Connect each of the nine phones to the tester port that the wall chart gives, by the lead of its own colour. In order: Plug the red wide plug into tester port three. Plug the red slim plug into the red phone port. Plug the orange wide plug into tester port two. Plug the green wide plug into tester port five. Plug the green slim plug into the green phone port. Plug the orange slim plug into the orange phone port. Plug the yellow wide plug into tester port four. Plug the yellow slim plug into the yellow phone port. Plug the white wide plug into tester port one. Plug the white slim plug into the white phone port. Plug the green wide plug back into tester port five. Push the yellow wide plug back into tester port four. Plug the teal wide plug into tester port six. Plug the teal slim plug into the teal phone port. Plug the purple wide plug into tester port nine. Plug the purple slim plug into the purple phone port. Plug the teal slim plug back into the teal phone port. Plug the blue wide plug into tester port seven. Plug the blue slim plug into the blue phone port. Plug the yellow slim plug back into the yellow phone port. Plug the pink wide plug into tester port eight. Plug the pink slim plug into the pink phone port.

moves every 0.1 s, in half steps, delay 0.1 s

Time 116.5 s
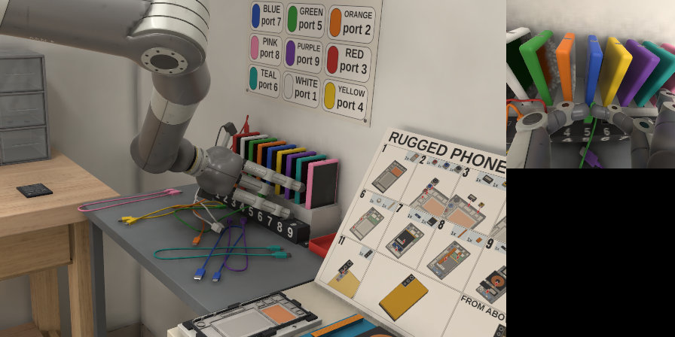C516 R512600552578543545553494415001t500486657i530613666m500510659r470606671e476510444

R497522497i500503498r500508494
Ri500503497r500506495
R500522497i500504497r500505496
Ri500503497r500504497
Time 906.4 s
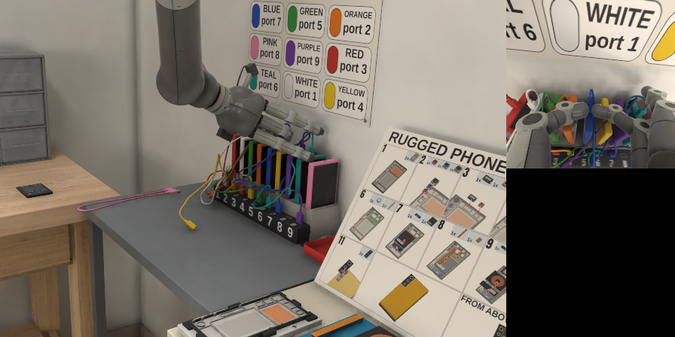C516 R520571558572548550559495420003t500485659i530595676m500512661r470613667e464460463

R500522503500500503500
R500520503499498502500
R500518503500498500500
R500518503502500501500
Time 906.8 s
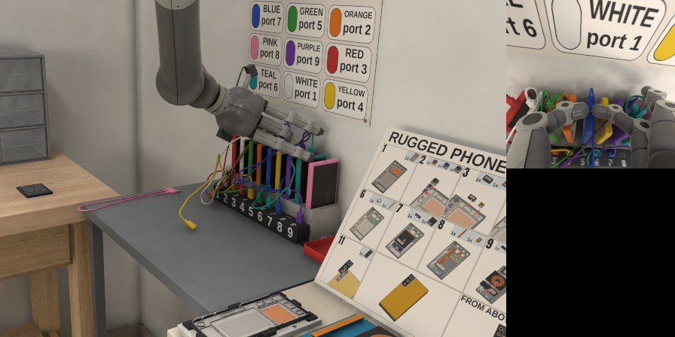C516 R520572558572549549559492420004t500485659i530595676m500512661r470613667e464460465

R500516503502500501500
R500516503500500500500
R500516503499500502500
hold
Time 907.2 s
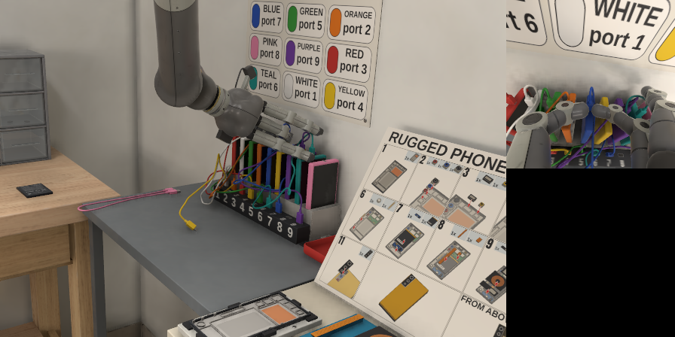C516 R520573558574548547559489420004t500485659i530595676m500512661r470613667e463461466

R502512501
hold
hold
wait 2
R500510500i500499500r500499501
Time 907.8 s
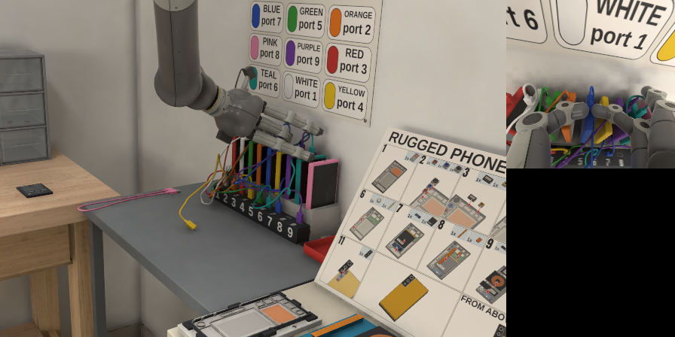C516 R520573558574549547559488420003t500485659i530595676m500512661r470613667e463461467

R500508500t500512491i500507497m500481487r500502499
Rt500502496i500520489m500495495r500510492
Rt500495498i500521487m500506499r500506495
Rt500495499i500523483m500508500r500504497
R500502500t500494500i500514489m500509501r500507494
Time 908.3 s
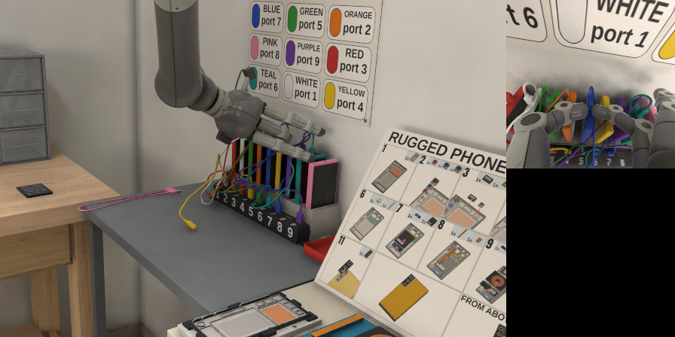C516 R519574559573549547559489420007t500483657i530614665m500513659r470620661e463461467

R500492500t500497501i500508494m500504501r500503497
R501482498500500503500t500499500r500503497
R503478500499502504500m500499500r500502498
R503480503499502504500r500501499
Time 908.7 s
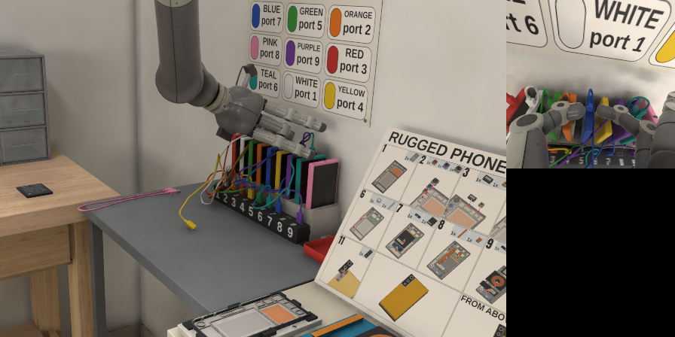C516 R520571558573550547559490420017t500479658i530625657m500520660r470624658e463459466

R508488507495504509500
R510496506491506513500
R508496509491506513500
R505496510494504510500
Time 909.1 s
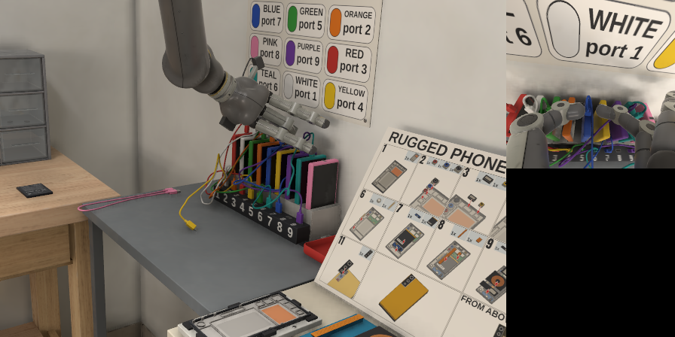C516 R521570559570558542557491418016t500479658i530624658m500519660r470624657e459454468

R503498505495502506500
hold
Rt500500501
hold
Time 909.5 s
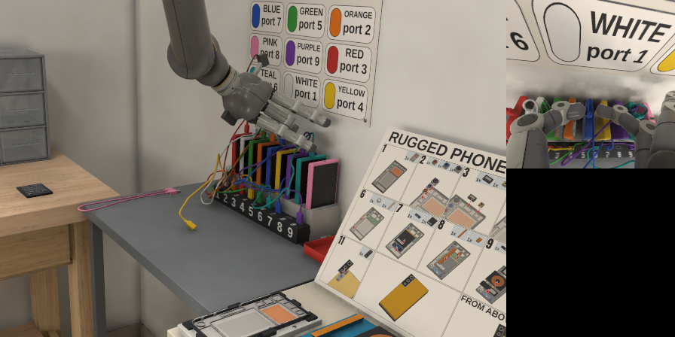C516 R522569560568561540556490418016t500479658i530624658m500519660r470624657e457452470

Rt500503500m500496500
Rt500505500m500495500
R502502501m500495500
Rt500501500m500499500
Rt500502498i500499501m500494497r500498502
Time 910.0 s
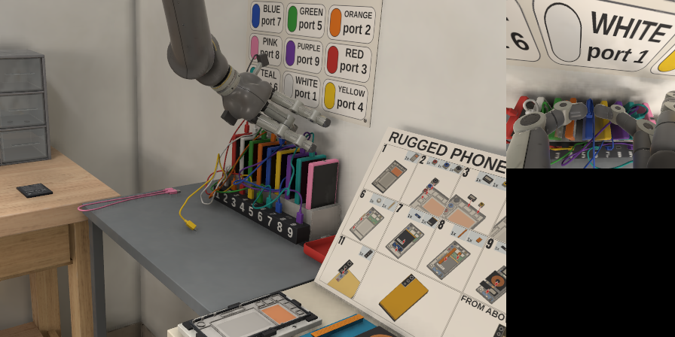C516 R522569561568561540556490418008t500483658i530624658m500515660r470624657e457452471

Rt500506496i500496504m500488493r500493506
Rt500509495i500492507m500484491r500493506
Rt500507497i500491507m500490495r500492506
Rt500504500i500492506m500496499r500492506
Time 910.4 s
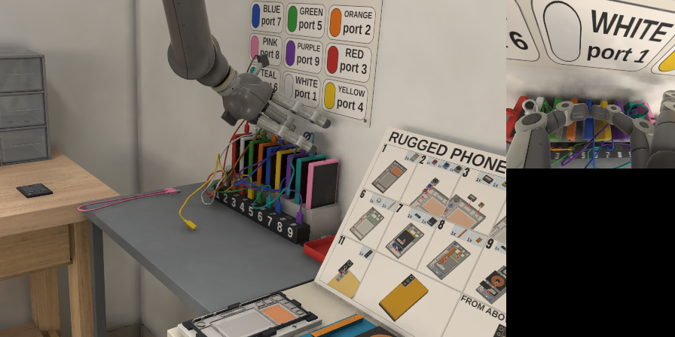C516 R522570561568561540556490418000t500487655i530620661m500507656r470619661e457452471

R500500500t500500501i500492506m500501501r500492506
R499502502t500500501i500492505m500502502r500492505
R499504502t500500501i500498501
R500506500i500504497r500500499
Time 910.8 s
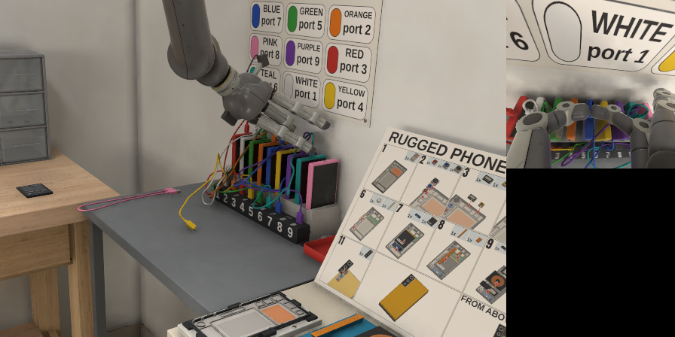C516 R522569561568561540556490418000t500487657i530610669m500509658r470610668e457452471

R501508498t500499501i500507495m500501502r500507495
R503508497i500508494m500501501r500510493
R503510497i500507494r500510493
R503510497i500506495r500507495
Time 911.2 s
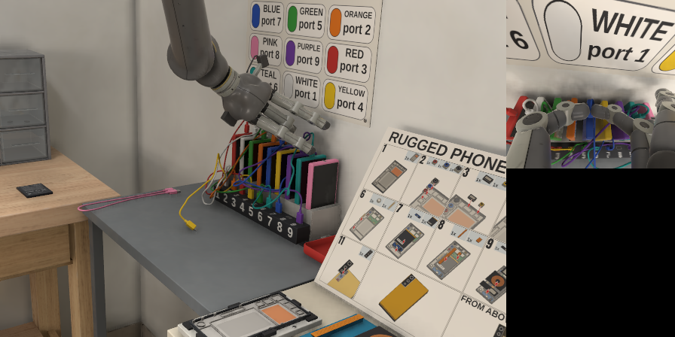C516 R522570560568561540556490418001t500486657i530615665m500510659r470613665e457453471

R504510495t500500501i500504497r500505497
R504512495i500503498r500503498
hold
R504512495
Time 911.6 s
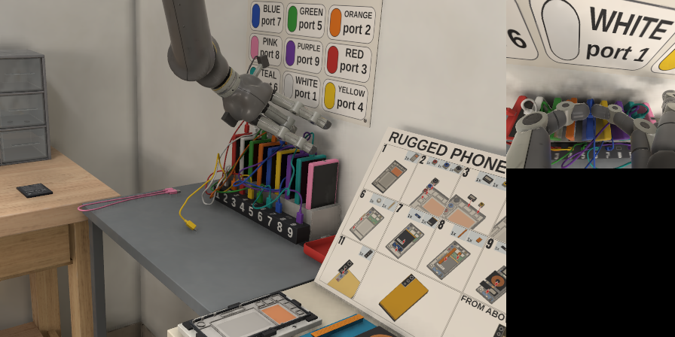C516 R522570560568561540556491418001t500486657i530621660m500511660r470622660e457453470

hold
R503512497
hold
hold
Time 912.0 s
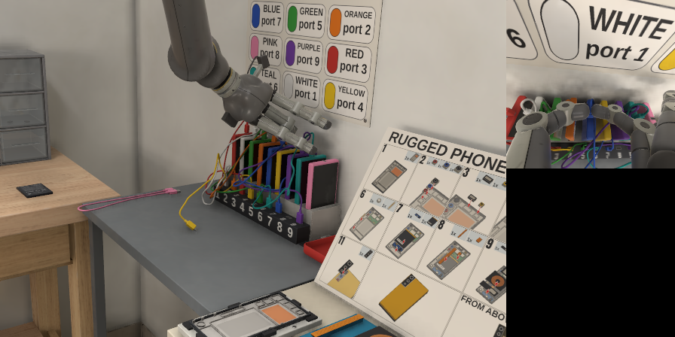C516 R522570560568561540556491418001t500486657i530622660m500511660r470622660e457453470

R504514495502500501500
R504514495503500503500
R504514493505502504500
R504514493505502504500i500500499
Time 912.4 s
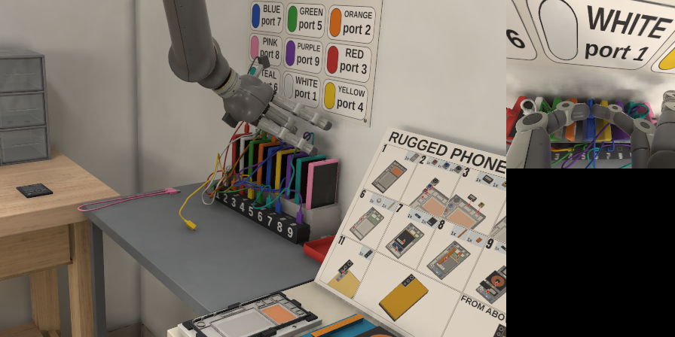C516 R522570560568561541557492418001t500486657i530622660m500511660r470622660e458453469

R502516494
R504518495i500501499e511514494
R504520495499500502500
R502522494
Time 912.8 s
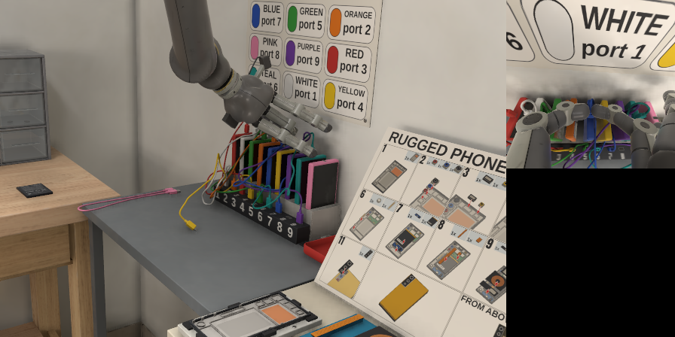C516 R522570560567561542556495418001t500486657i530622659m500511660r470622660e459454468

hold
hold
hold
hold
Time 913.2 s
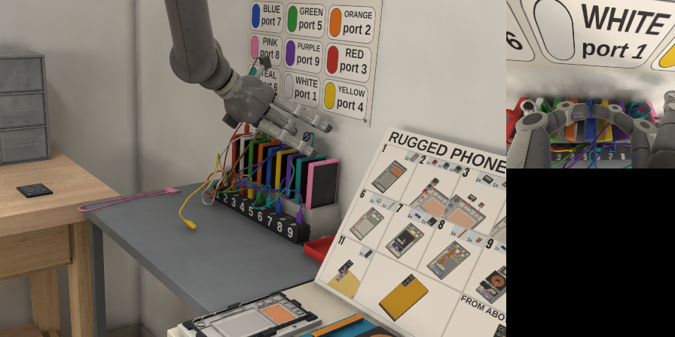C516 R522570560567561542557495418001t500486656i530623659m500511660r470622660e460455467

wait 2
R504522493
R504524493i500499501
hold
R502526491m500499500
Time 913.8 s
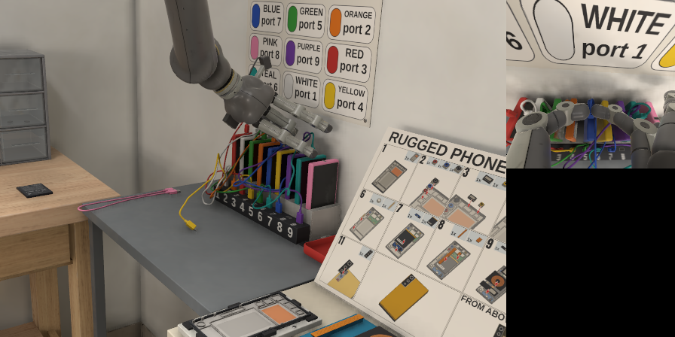C516 R522570560567561543557495418001t500486656i530622659m500511660r470622660e460455467

Ri500499501r500499501
Ri500498502r500498501
Ri500497502
Ri500498501r500498501
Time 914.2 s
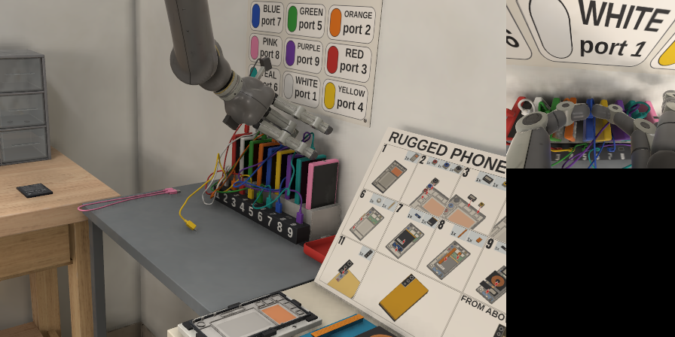C516 R522571560567561542556495418001t500486656i530621660m500511660r470621660e460455467

R501520496i500501499r500499501
R500512497t500499502i500503498m500500499r500501500
R500504500t500497502i500504497m500503500r500504497
R500502500t500495501i500503497m500505500r500505496
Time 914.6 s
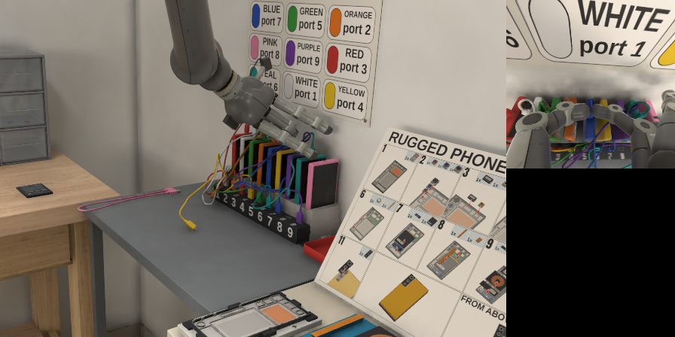C516 R522571559567561542556495418002t500486656i530621660m500511660r470620661e460455467

Rt500495502i500502498
Rt500495501i500504497r500504496
R498502499t500496501i500503497r500502498
R488490492497498503500i500503497
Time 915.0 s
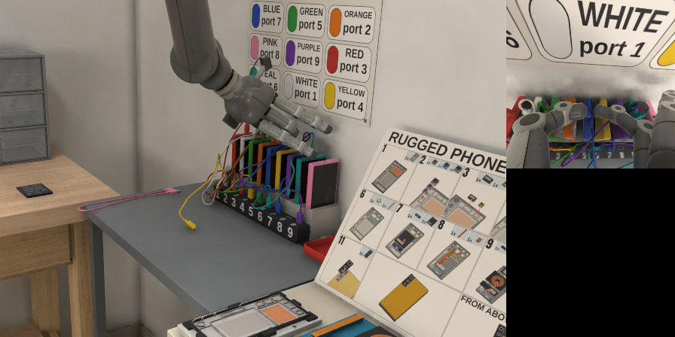C516 R522571559567561542556495418010t500483657i530622659m500516660r470624658e459454467

R475476483495492506500t500497502i500501499r500503497
R470464477489482509500t500499501r500503497
R468464475484474515500t500501500
R470472477482474518500
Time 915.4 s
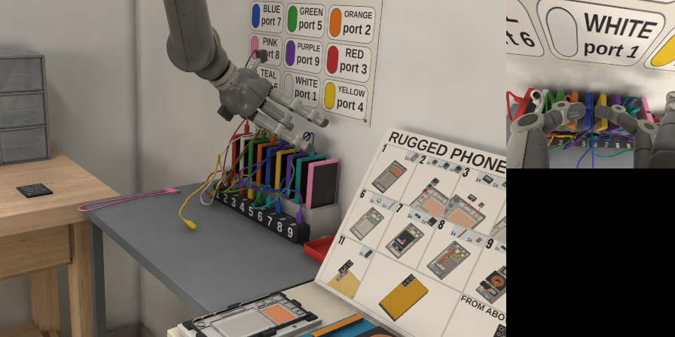C516 R517566556561566544562494422013t500479658i530625657m500516660r470623659e456446464

R470480477480474517500
R470484480481474516500
R473490482484478513500
R478498486485482508500
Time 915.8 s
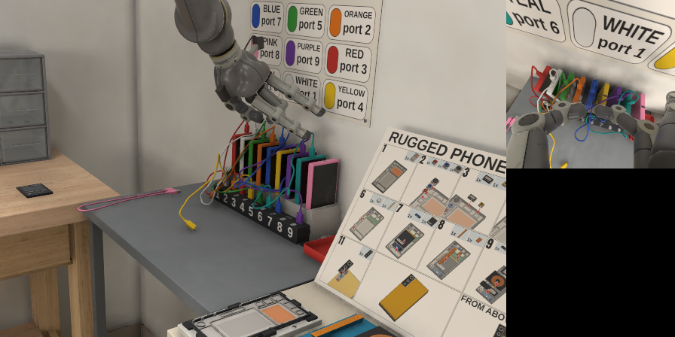C516 R510562551543579544577493437012t500481658i530625657m500516660r470622659e444433467

R479504487485484505500
R478506486485484505500
R476506482485482505500
R464514474477474509500
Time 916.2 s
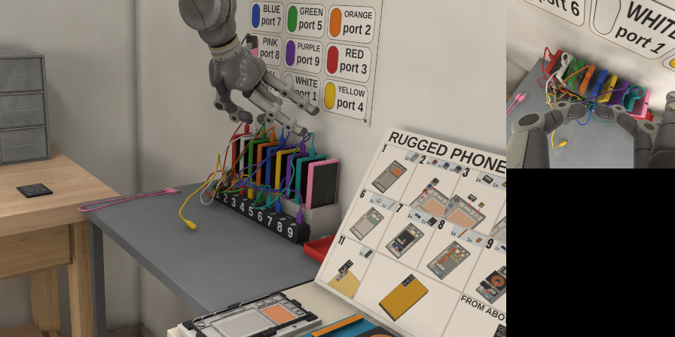C516 R505562548533585541586491449012t500481658i530625657m500516660r470622659e430429479

R451524468468466512500
R444528467464462511500
R445530463464462511500
R446532464464462508500
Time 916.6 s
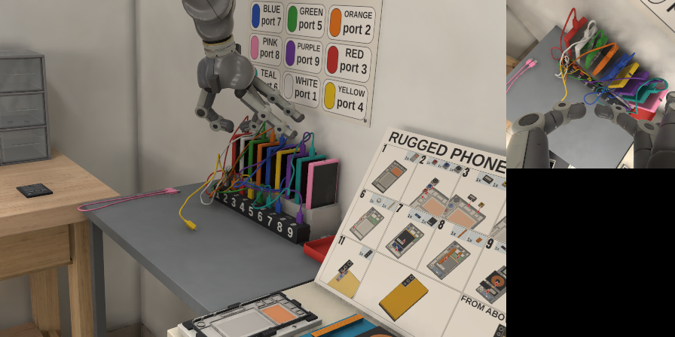C516 R495566542518594528596489473012t500481658i530625657m500516660r470622659e422430488

R446536467462460504500
R445538472463460500500
R444542473463460497500
R447548476463460494500
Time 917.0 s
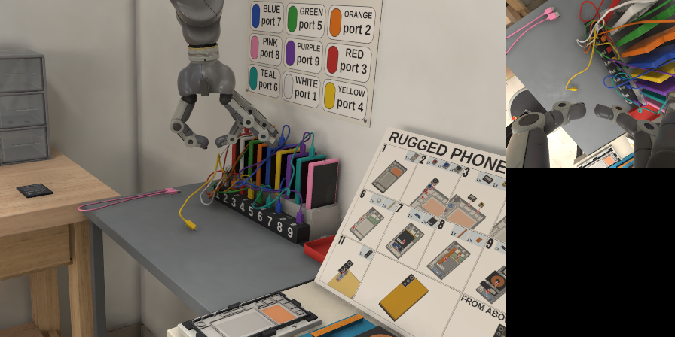C516 R482574533510599506599489506012t500481658i530625657m500516660r470622659e415434497

R452554480462460491500
R459560486465460488500
R468564494466460484500
R485566505469460481500
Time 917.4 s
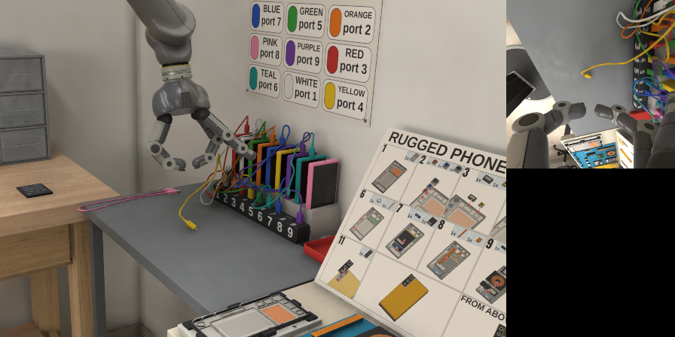C516 R472585528518597484592490539012t500481658i530625657m500516660r470622659e403443509

R498568517471460478500
R509566521476466479500
R511560520480470483500
R508554512488480487500
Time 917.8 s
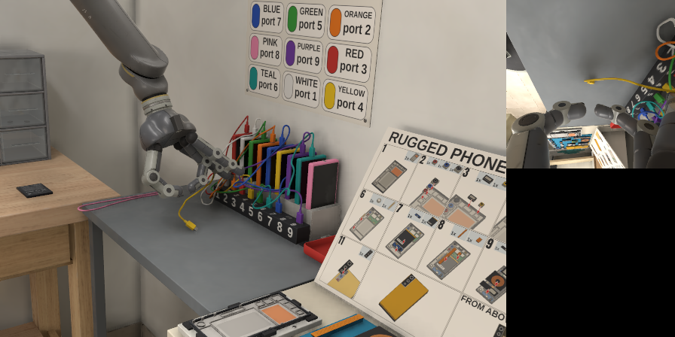C516 R472599530538588471575489565012t500481658i530625657m500516660r470622659e388462522

R502546504495490493500
R500528500
hold
R498502499
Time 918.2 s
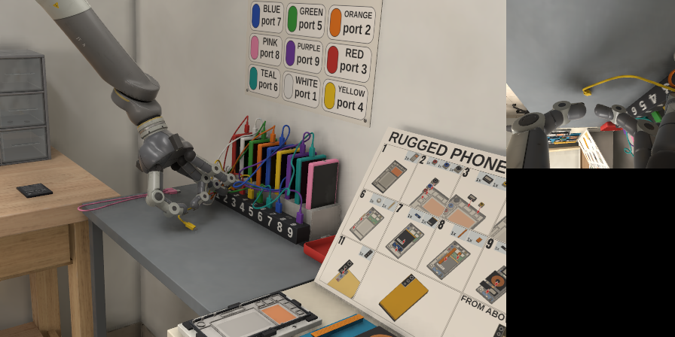C516 R473608532546583470568489572012t500481658i530625657m500516660r470622659e384474526

hold
hold
hold
hold
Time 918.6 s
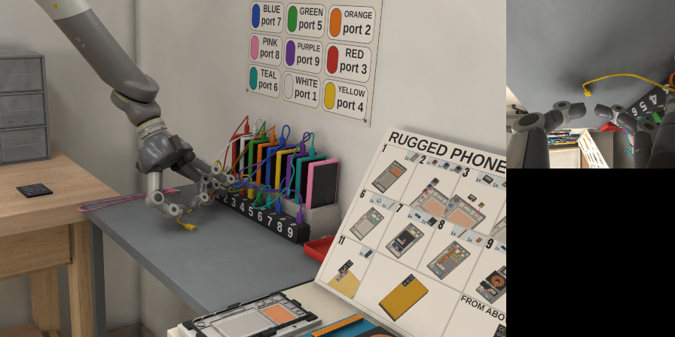C516 R473608532546584470568489573012t500481658i530625657m500516660r470622659e384474526

hold
hold
R497504500498492499500
R497508500497482500500
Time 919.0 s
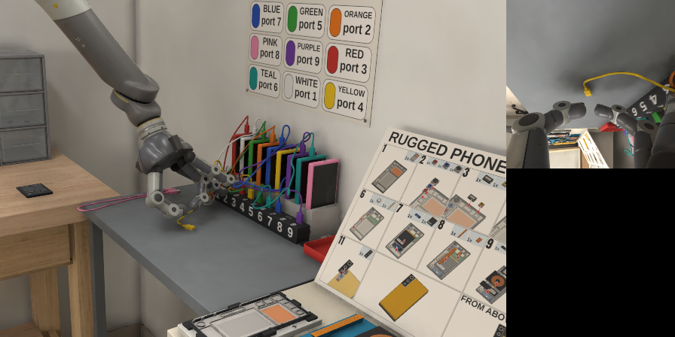C516 R473608532546584470568489573012t500481658i530625657m500516660r470622659e384474526

R494510500499476502500
R492512501500472503500
R493512499499476502500
R496510499499482502500
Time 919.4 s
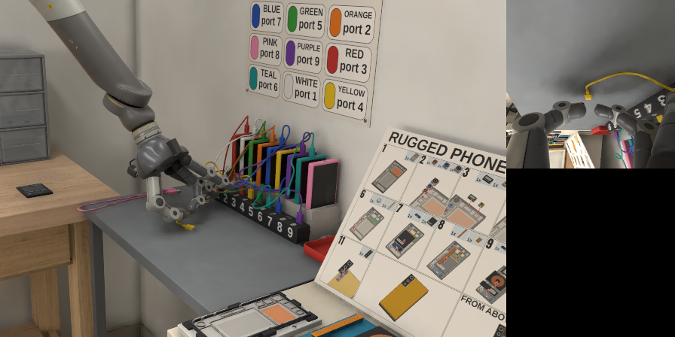C516 R472610532550584477554490583012t500481658i530625657m500516660r470622659e382473526

R497512500499490502500
R498516499500496500500
R500518500
R500518500
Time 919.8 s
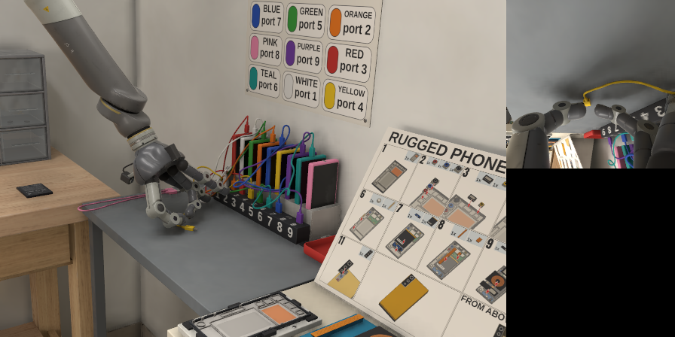C516 R471613532551584481547491588012t500481658i530625657m500516660r470622659e381475527

hold
hold
R500502500t500500501
hold
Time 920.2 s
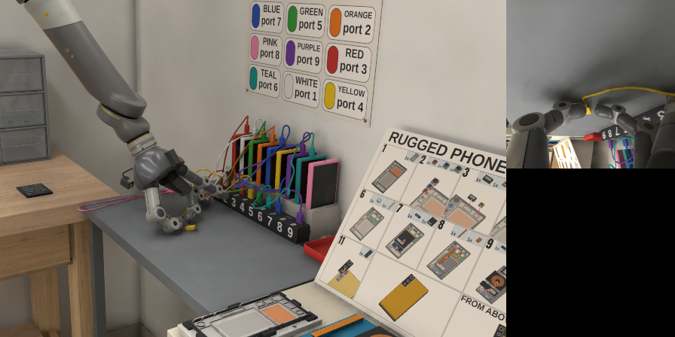C516 R471615532551584481547491588011t500481657i530625657m500516660r470622659e381477527

Rt500503501m500496500r500502498
R502502501t500504500m500495500
R503504500
R503504500t500504500m500495500r500503497
Rt500503501m500495500
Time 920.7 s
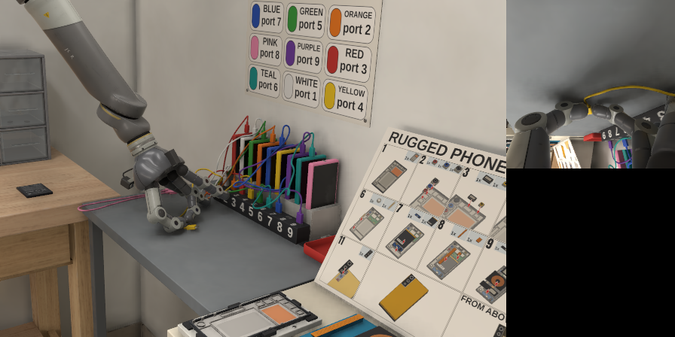C516 R471615532551584481547491588004t500485657i530625657m500512660r470621660e381477527

Rm500495500
R502500501t500503501m500499500
R502490501t500504501
R500478500t500504500m500501499
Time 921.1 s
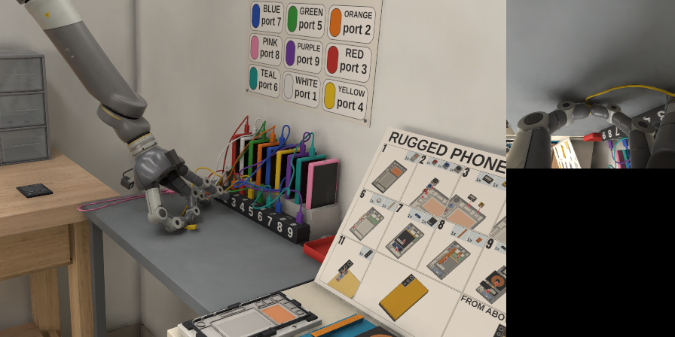C516 R471615532551584481547491588000t500487658i530625657m500509661r470621660e382477527

R500472500t500505500
R500472500
Rt500504500
R500496500t500501499m500495498
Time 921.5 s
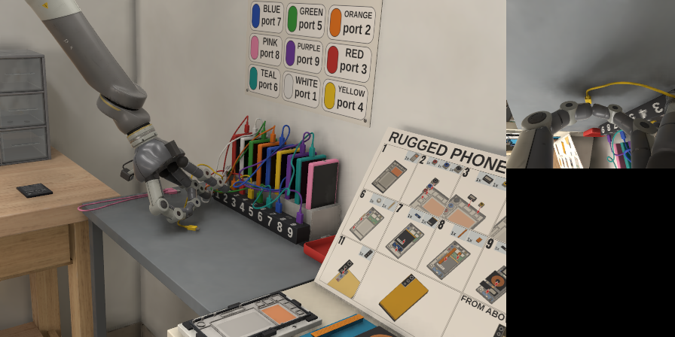C516 R471610532551584482546491588000t500491658i530624657m500512661r470621660e381472526

Rt500505496i500494505m500488494r500500499
Rt500509493i500493506m500482489r500497503
Rt500510493i500492506m500481489r500494505
R501498498t500508494i500496503m500484490r500497502
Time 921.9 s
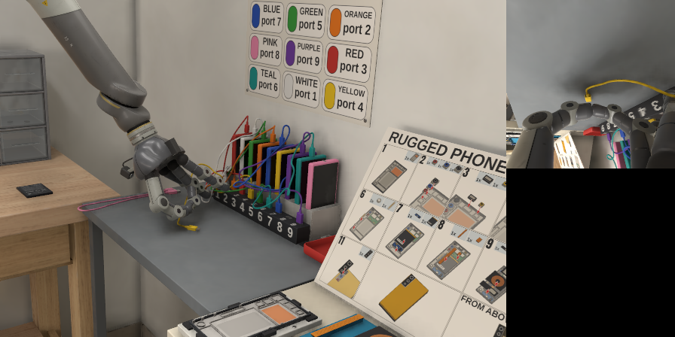C516 R471610532551584481547491588000t500492658i530620661m500510660r470618663e381472526

R500492500t500501497i500501499m500492494r500501499
R500490500t500493500i500507495m500503499r500505496
Rt500489501i500508493m500507500
Rt500491501m500507501
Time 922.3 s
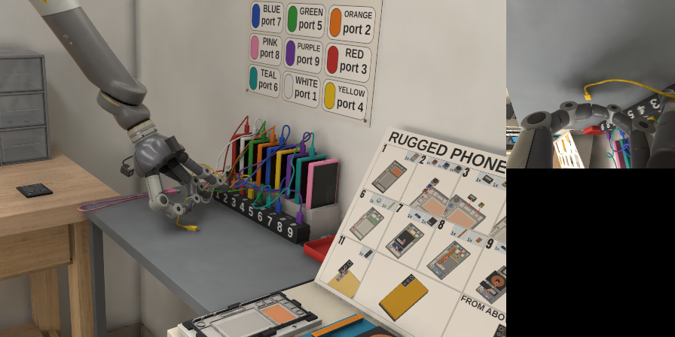C516 R471608533551584482547491588000t500490657i530619662m500509659r470615666e381471526

Rr500505496
Ri500503497r500505495
Ri500503497
Ri500503497r500505496
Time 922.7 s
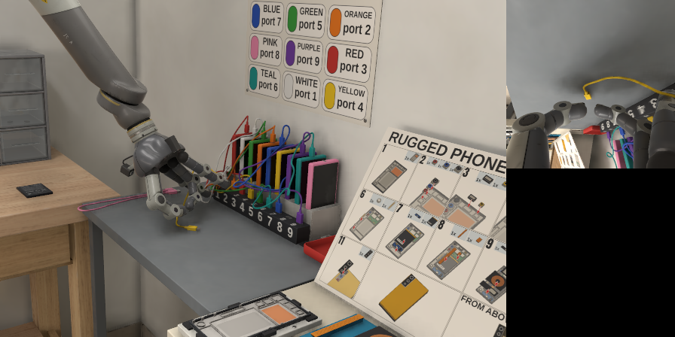C516 R471608532551584481547491588011t500482658i530620661m500516660r470621660e381471526

R501502498502498501500m500501500
R501506496505492504500i500503497
R502510494509486505500i500503497
R502514494512482505500t500499500i500503497
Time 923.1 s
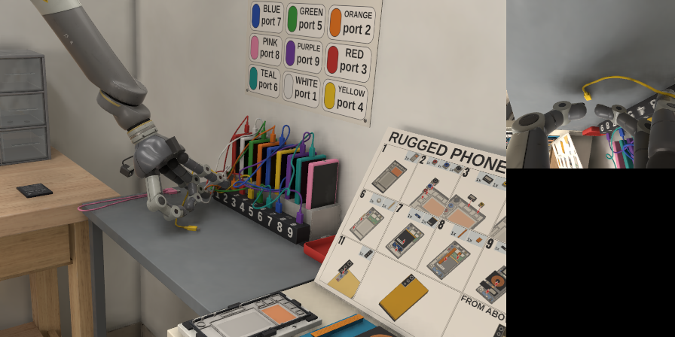C516 R472609532551585484544490589012t500481658i530618663m500517660r470623659e382470525

R501514493509482505500
R501510493507486504500i500505496
R500506497506490502500i500506495
R498502499503496503500
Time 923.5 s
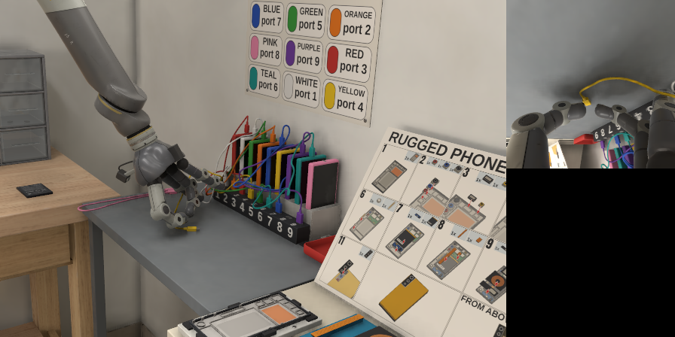C516 R472612531549587496533486593013t500481657i530616665m500517660r470623658e387467524

Ri500505496
Ri500505496
Ri500505496
Ri500503497
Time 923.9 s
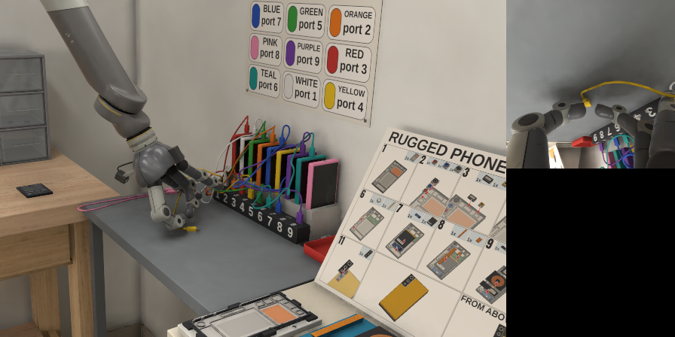C516 R472612531548588498532485594013t500481657i530621660m500517660r470623658e389466524

hold
Ri500502498
hold
hold
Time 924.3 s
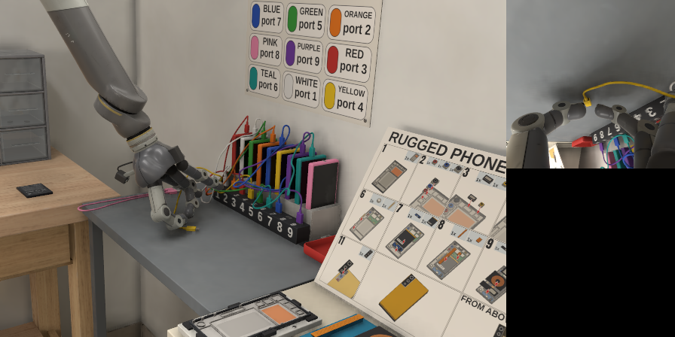C516 R472612531548588498532485594013t500481657i530624657m500517660r470623658e389466524

R501502496502500504500m500501500
R501506493503500508500
R502508494502500507500
R501508496502498504500
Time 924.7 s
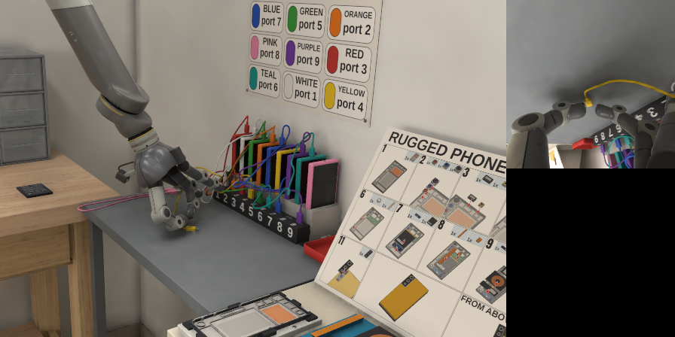C516 R472613530546589499532484593014t500481657i530625657m500518660r470623658e393465523

R498510499
R500512500
hold
hold
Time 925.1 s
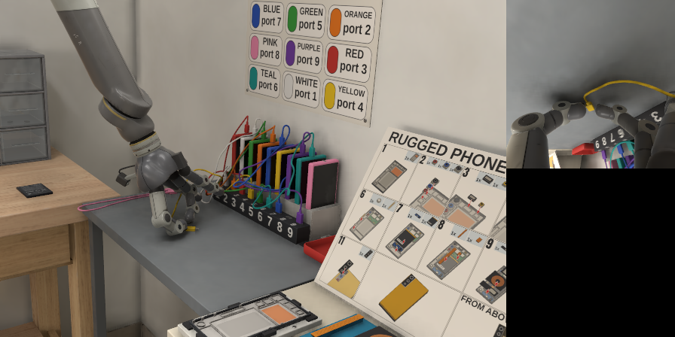C516 R472615530544590500532484594014t500481657i530625657m500518660r470623658e396465523

R498500499
hold
hold
R503500497
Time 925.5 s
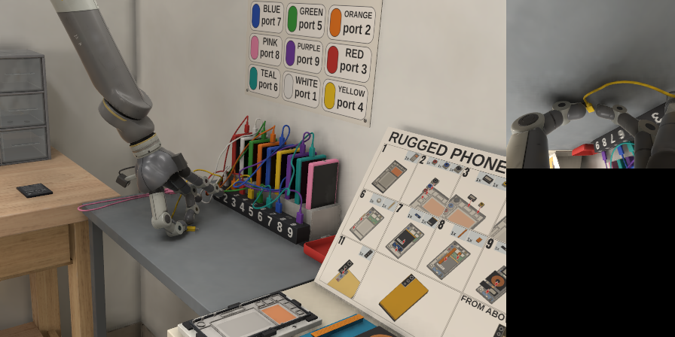C516 R472615530544590500532484593014t500481657i530625657m500518660r470623658e396466523

R504500495
hold
hold
hold
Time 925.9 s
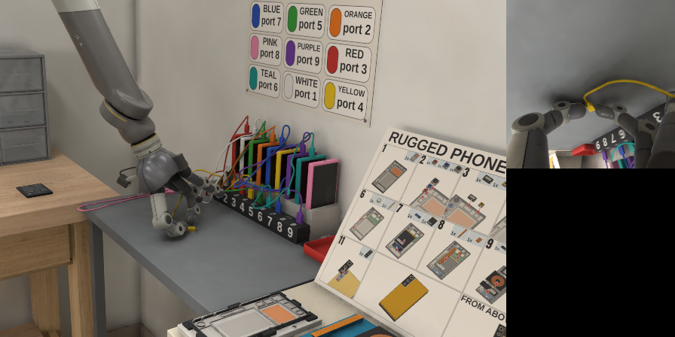C516 R472615529544590500532484594014t500481657i530625657m500518660r470623658e396466523

Rt500505500m500495500r500501499
hold
Rm500495500
Rt500504500m500495500r500502498
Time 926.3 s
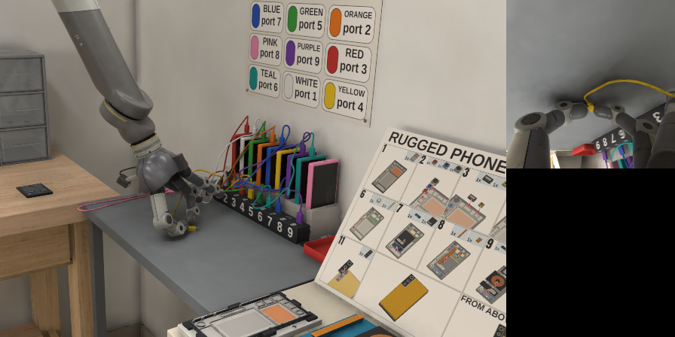C516 R472615529544590500532484594007t500484658i530625657m500515660r470623659e396466523

Rt500502498i500498502m500495497r500501499
R500502500t500503498i500495504m500494497r500499500
Ri500494505m500494497r500499501
Ri500495504r500499501
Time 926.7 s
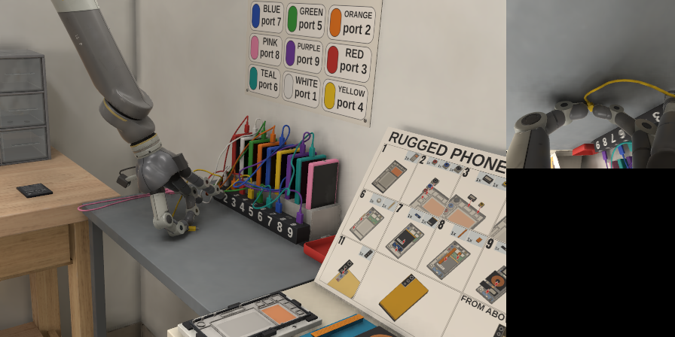C516 R472615529544590500532484594006t500484658i530621660m500513660r470620661e396466523

Ri500496503
hold
R501496498
R501484498i500498502
R500474500
